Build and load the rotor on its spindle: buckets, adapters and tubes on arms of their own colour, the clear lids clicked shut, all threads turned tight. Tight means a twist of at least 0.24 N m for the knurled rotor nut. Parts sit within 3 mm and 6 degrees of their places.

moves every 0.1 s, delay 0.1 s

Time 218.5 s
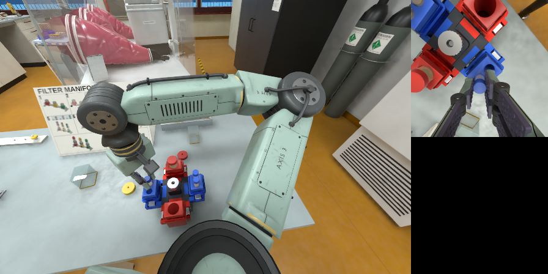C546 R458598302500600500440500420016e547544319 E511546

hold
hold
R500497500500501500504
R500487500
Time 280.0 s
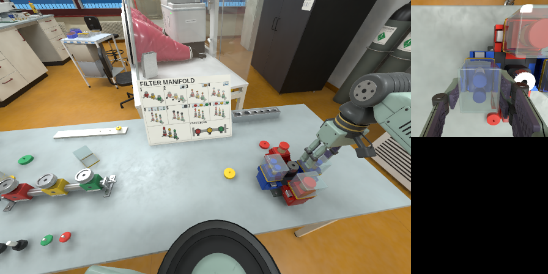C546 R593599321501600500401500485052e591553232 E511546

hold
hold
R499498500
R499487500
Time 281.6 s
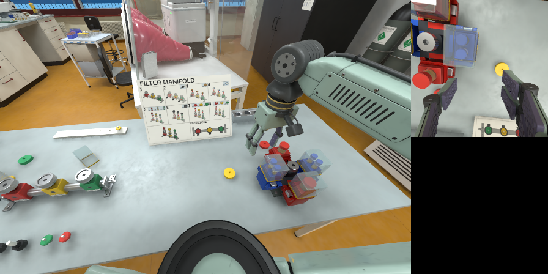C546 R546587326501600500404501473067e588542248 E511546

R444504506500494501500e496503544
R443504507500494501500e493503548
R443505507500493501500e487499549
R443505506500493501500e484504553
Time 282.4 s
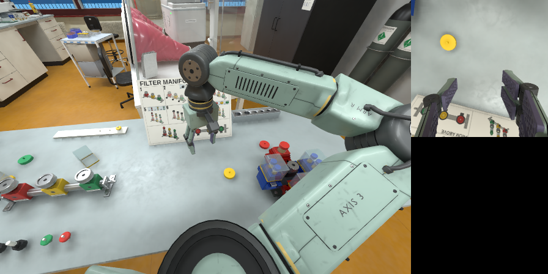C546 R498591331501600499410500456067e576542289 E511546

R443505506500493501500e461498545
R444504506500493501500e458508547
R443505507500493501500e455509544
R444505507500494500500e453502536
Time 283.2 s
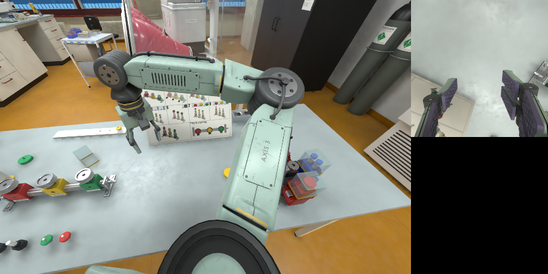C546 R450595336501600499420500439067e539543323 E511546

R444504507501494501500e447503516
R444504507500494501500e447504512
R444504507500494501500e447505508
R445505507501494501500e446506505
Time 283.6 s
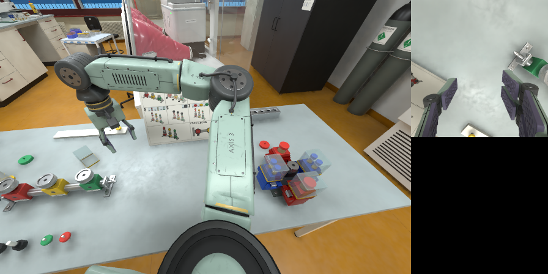C546 R423597339501600499427500432067e515544330 E511546

R444505508501495501500e445507501
R444504508501495501500e445507497
R445505508501495501500e444509494
R444506507501495501500e443511490
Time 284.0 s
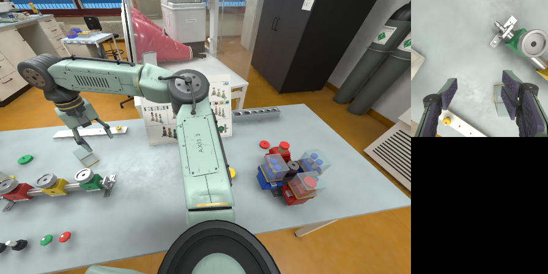C546 R399599341501600499433500426067e491547330 E511546

R444508507501496501500e442512485
R449515507501497501500e447515483
R457524507501497501500e454518483
R471528506501497501500
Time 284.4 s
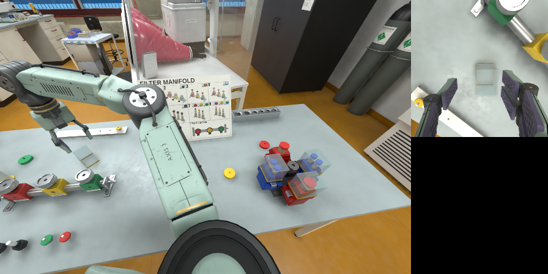C546 R377604343501600499437500423067e466553324 E511546

R487525504
R496515503
hold
hold
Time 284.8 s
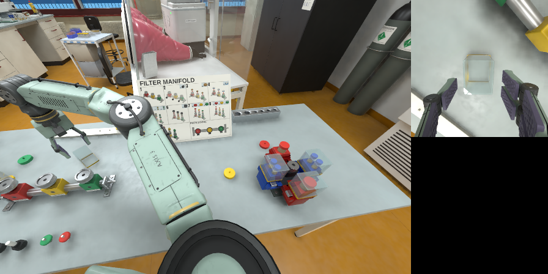C546 R371612344500600500438500421067e458559321 E511546

hold
hold
R501508501
R502516501500501500500
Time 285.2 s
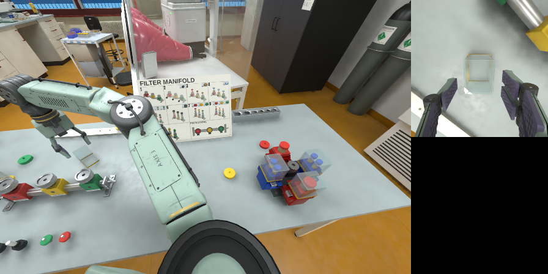C546 R371612345500600500438500421067e458559321 E511546

R501521500
R500520500
R500518500
R501514500e502504502
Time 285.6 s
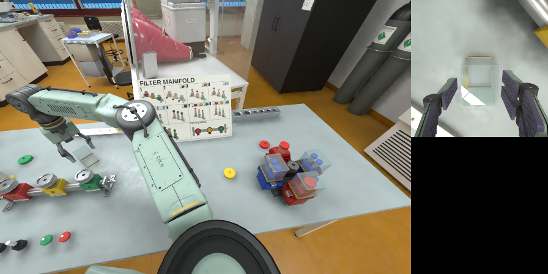C546 R371620345500600500438500422067e459563323 E511546

R500507500
hold
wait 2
R501500500500500500460
R500500500500500500460
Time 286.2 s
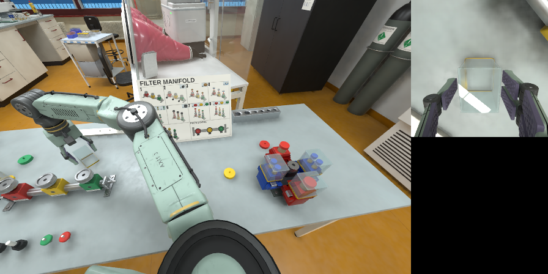C546 R371623345500600500438500422067e459564323 E511546

R500500501500500500460
R500500500
hold
hold
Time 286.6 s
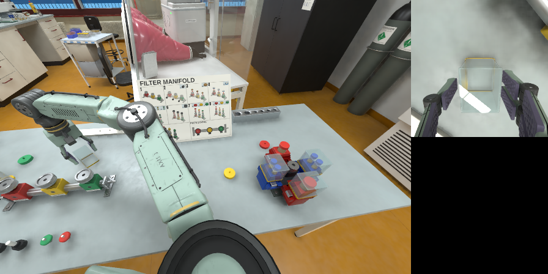C546 R371623345500600500438500422067e459564323 E511546

R500500500500500500460
R500500500500500500460
R500500500500500500460
R500500500500500500490
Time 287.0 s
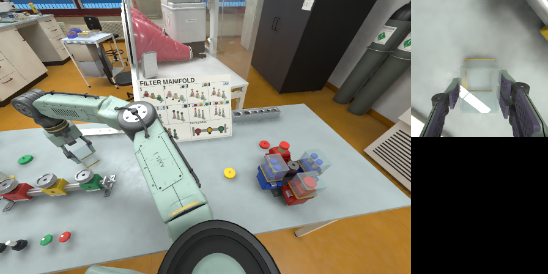C546 R371623345500600500438500422053e459564323 E511546

R500500500500500500490
R500500500500500500490
R500494500
R500484500
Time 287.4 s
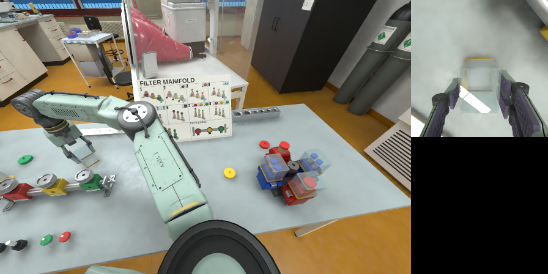C546 R371623345500600500438500422052e459564323 E511546

R501471500500499500500
R503458500500497500500e499478495
R506450500500496500500e502475495
R511446500500496500500e506473496
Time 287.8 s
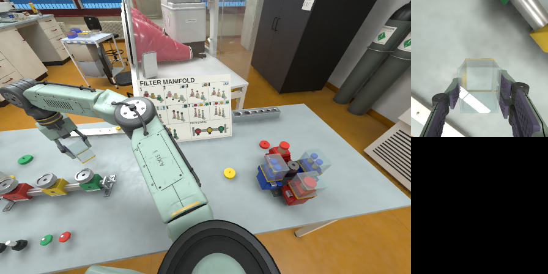C546 R372612345500600500439500421052e459559322 E511546

R520450499500496500500e515475501
R529455498500496499500e526476504
R539465498500495499500e537479509
R547475498499495500500e548483513
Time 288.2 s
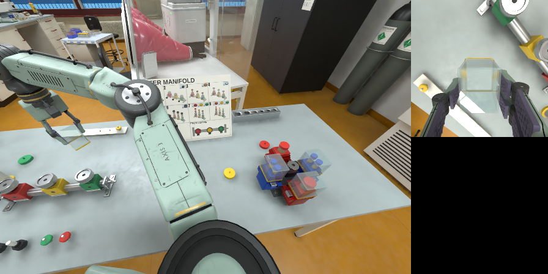C546 R378593344499600501443500418052e466548322 E511546

R552486498499494500500e554489514
R555493498499494499500e556492512
R556496497499494499500e555495509
R556497497499494499500e555497505
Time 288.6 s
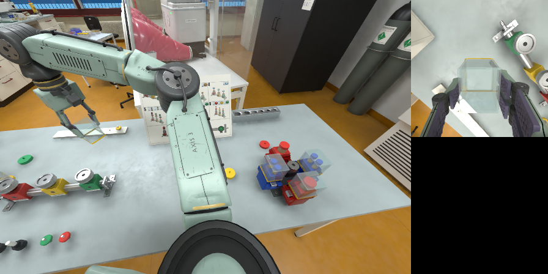C546 R398584344499600501450500413052e488542328 E511546

R555497498499494499500e553498501
R556497498499493499500e555500498
R556497497499493499500e553503496
R557497497499493499500e552504493
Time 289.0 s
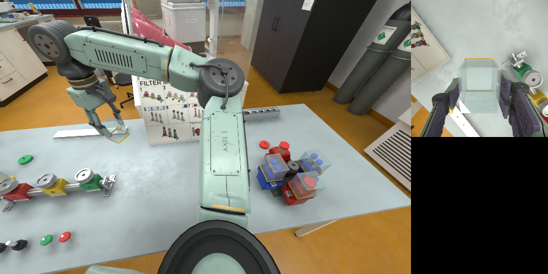C546 R424582343499600501459501409052e512541329 E511546

R555497498499493499500e550505490
R556497498499493499500e551508488
R557497497499493499500e549508485
R556498497499493500500e549510482
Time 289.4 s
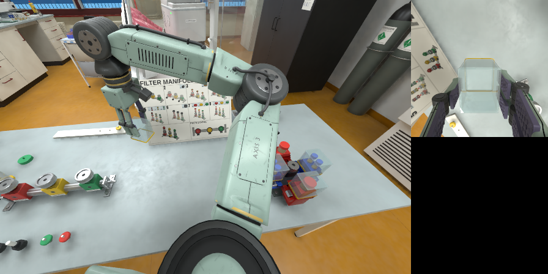C546 R448580342500600501469500405052e534543325 E511546

R556498498500493500500
R555497498500493499500e544505474
R555497498499493499500e544498467
R556496497499493499500e541500466
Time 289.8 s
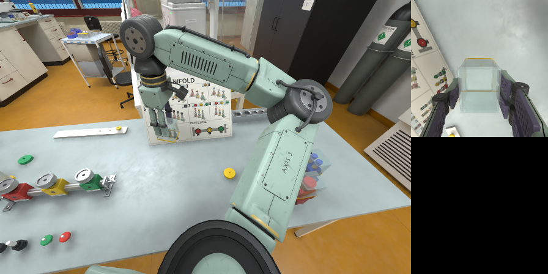C546 R471579341500600501479501402052e554546316 E511546

R556497497500493499500e539498461
R555497498500493500500e535498460
R556496498500493500500e532495455
R556497497500493500500e528498457
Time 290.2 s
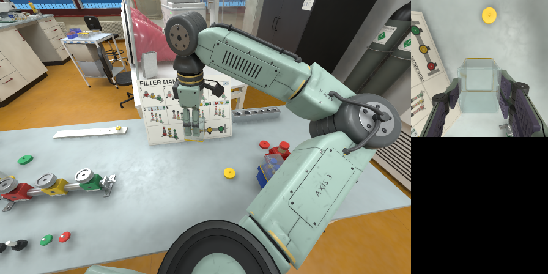C546 R495578340500600501489501401052e571546300 E511546

R554497497500494499500e523496457
R555497497500494499500e520497458
R556496497500494499500e516495457
R556496498500494499500e514500462
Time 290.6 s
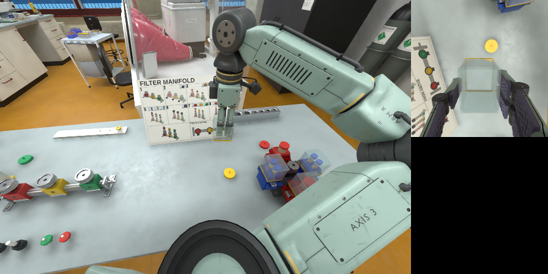C546 R518577339500600500499500400052e582545281 E511546

R556496498500495499500e511499464
R555497498500495500500e508497466
R556497497500495499500e507500469
R555497497500495499500e503495471
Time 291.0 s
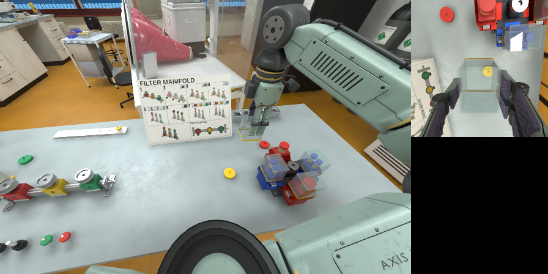C546 R542575338500600500507500400052e587545265 E511546

R554499498500496499500e502497476
R553503498500497499500e504505482
R544512498500497500500e506512487
R529521499e503504487
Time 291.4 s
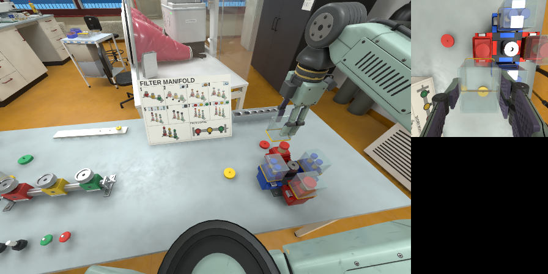C546 R565575337500600500513500401052e589545255 E511546

R512525500e500499489
R503524500e501502493
R500519500
R499509500
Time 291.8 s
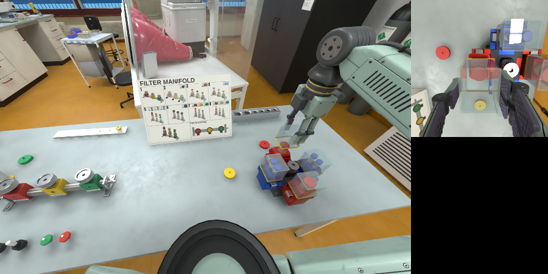C546 R573584336500600500515500401052e590547251 E511546

R499502500
hold
hold
R500508500
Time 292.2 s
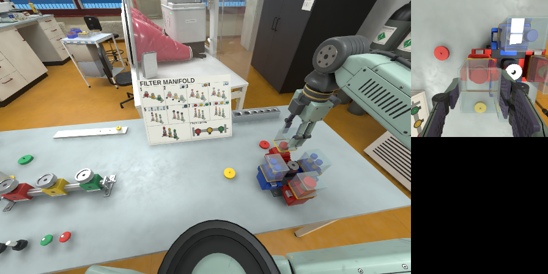C546 R573587336500600500515500401052e590548250 E511546

R501515500500500499500
R501516500
R500512500
R499510500e501503499
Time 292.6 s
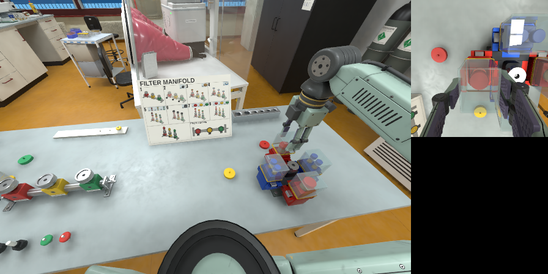C546 R573592336501600500515500401052e591551250 E511546

R500510500e501503498
R500510500e501503499
R500509500e501504499
R500508500e501503499
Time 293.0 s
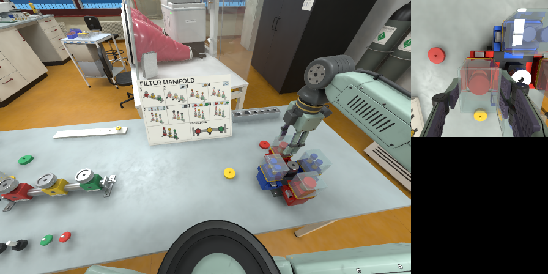C546 R573597336501600500515500401052e592552250 E511546

R500508500
hold
R500502500
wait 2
R500505500
R500508500
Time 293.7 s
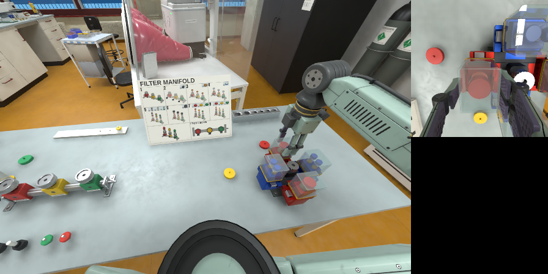C546 R573599336501600500515500401052e592554250 E511546

R500511501
R500514501
R501514501
R501513500
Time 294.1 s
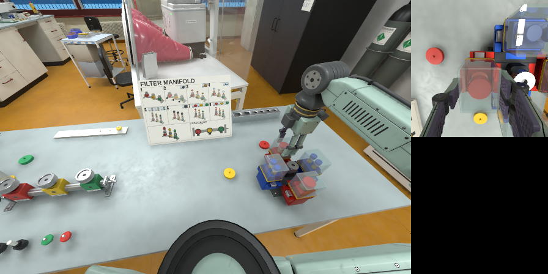C546 R573599337501600500515500401052e593554250 E511546

R501509500
R501504500
R500499500
R500495500
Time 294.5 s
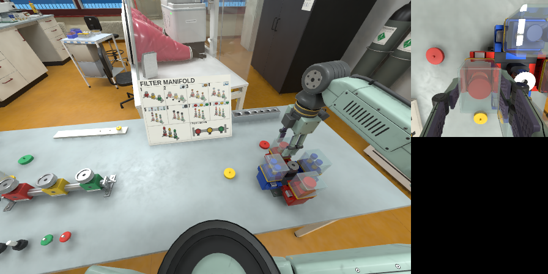C546 R573599336501600500515500401052e592554250 E511546

R500494500
hold
hold
hold
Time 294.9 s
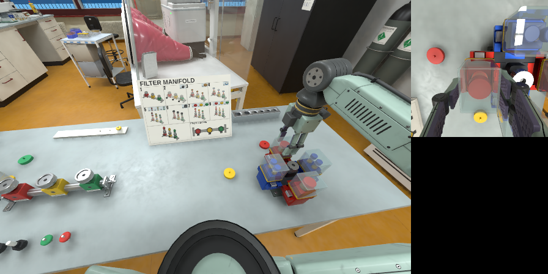C546 R573598336501600500515500401052e592554250 E511546

R500502500e499497499
R500505500
R500504500
hold
hold
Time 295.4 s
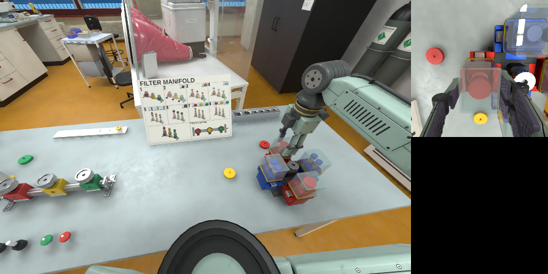C546 R573599336501600500515500401052e592553249 E511546

R500501500500500500515
hold
hold
hold
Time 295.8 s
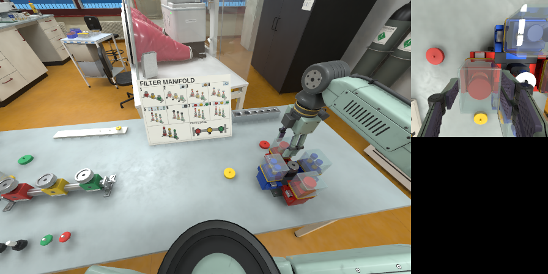C546 R573599336501600500515500401063e592554249 E511546

hold
hold
R500496500
R500488500
R500478500500500501540
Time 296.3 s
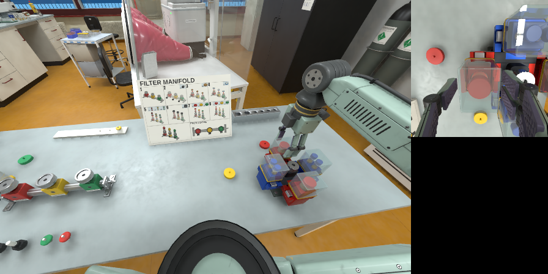C546 R573598336501600500515500401067e592553249 E511546

R500468500500500501540e495485503
R501463500500500500540e493480503
R500461500500500500540e493480505
R500465500500500500539e494484505
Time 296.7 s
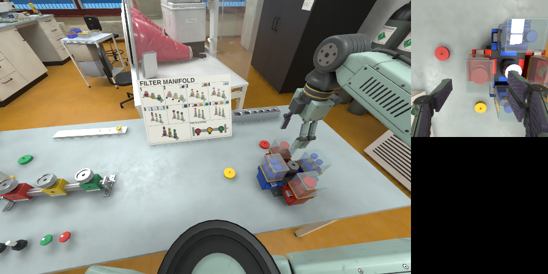C546 R573586336500600500515500401081e590548250 E511546

R500473500e495487505
R500484500e496492503
hold
R500498500
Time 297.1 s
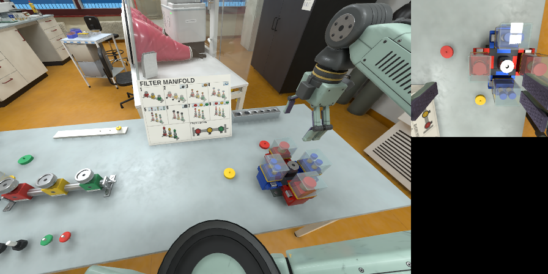C546 R573575336500600500515500401116e588542252 E511546

hold
hold
R500501500
hold
hold
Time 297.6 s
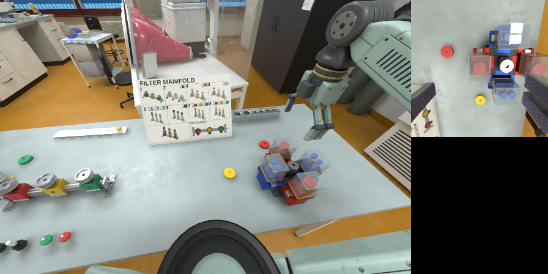C546 R573574336500600500515500401120e588542252 E511546

hold
hold
hold
hold
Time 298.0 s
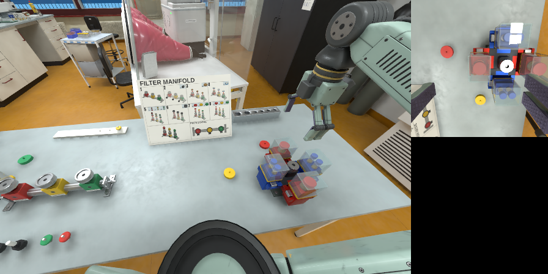C546 R573574336500600500515500401120e588542252 E511546

hold
hold
hold
hold
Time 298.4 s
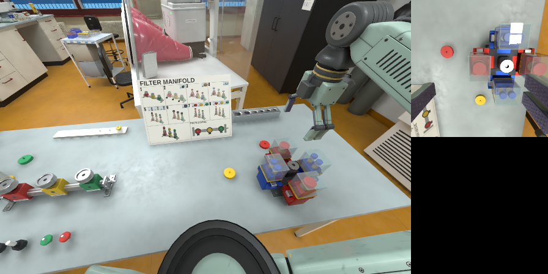C546 R573574336500600500515500401120e588542252 E511546

done
